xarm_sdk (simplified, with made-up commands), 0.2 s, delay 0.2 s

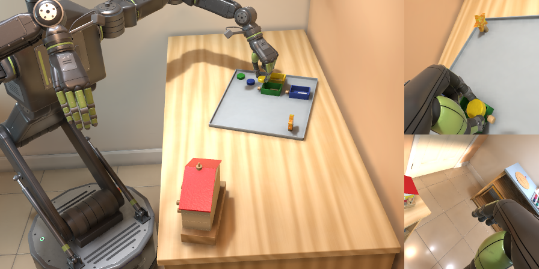R 472 -160 360, 0 0 -100, 94 -34 0, 96, tips 15 -12 123, 21 106 124, 4 106 125, -13 107 122, -28 104 102. L 387 599 70, 0 -1 -100, -100 9 0, 13, tips 15 -28 124, 16 -66 125, 6 -45 63, -10 -42 56, -22 -42 51. Base. Camera 1353 -618 1000, -58 54 -61, 71 71 -4
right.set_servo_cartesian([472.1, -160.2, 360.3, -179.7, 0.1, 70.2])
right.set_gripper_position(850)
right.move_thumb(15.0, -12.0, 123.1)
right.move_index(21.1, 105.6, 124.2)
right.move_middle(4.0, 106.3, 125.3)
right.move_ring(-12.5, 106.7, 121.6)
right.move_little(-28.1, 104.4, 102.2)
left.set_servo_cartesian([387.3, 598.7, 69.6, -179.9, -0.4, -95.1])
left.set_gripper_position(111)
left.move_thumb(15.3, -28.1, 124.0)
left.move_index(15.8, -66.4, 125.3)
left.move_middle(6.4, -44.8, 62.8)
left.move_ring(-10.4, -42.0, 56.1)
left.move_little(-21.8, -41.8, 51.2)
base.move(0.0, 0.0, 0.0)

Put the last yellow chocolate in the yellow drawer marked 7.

right.set_servo_cartesian([472.2, -159.8, 360.2, -179.7, 0.1, 70.2])
left.set_servo_cartesian([373.1, 678.9, 58.2, -180.0, -0.1, -95.3])
left.set_gripper_position(0)
left.move_thumb(16.3, -41.5, 120.3)
left.move_index(17.6, -52.4, 121.3)
left.move_middle(6.5, -44.9, 62.7)
left.move_ring(-10.6, -42.2, 55.7)
left.move_little(-21.2, -40.9, 52.0)
